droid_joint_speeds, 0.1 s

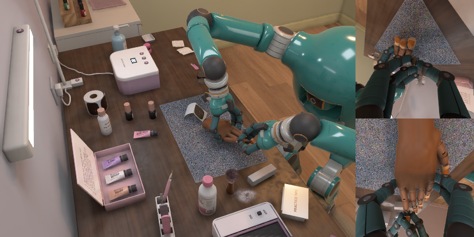R joints 142 73 -91 105 -62 74 54, 521 -109 46, -3 27 -96, -99 -10 0, 69, tips 0 -44 145, 12 41 146, -12 44 146. L joints 125 66 -70 105 -64 53 91, 539 -22 86, 5 -71 -70, 90 34 -28, 3, tips 0 12 145, 12 -14 147, -12 -2 144. Torso joints 212. Camera 1111 417 818, -44 -60 -67, -77 63 -5

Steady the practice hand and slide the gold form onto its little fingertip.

[0.00, 0.00, 0.00, 0.00, 0.00, 0.00, 0.00, 0.57, 0.000, 0.000, 0.000, 0.000, 0.000, 0.000, 0.000, 0.000, 0.000, -0.01, 0.03, 0.01, 0.01, 0.02, 0.01, -0.02, 1.00, 0.000, 0.000, 0.000, 0.000, 0.000, 0.000, 0.000, 0.000, 0.000, 0.000]
